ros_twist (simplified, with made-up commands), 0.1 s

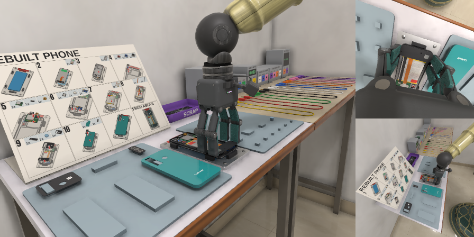R 672 -121 915, 0 0 -100, 3 100 0, 73. Camera 370 319 1140, 67 -69 -29, -73 -68 -7

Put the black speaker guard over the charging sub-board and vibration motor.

twist: {linear: {x: 0.002, y: -0.004, z: -0.002}, angular: {x: 0.00, y: 0.00, z: 0.00}}
gripper: {position: 0.083}
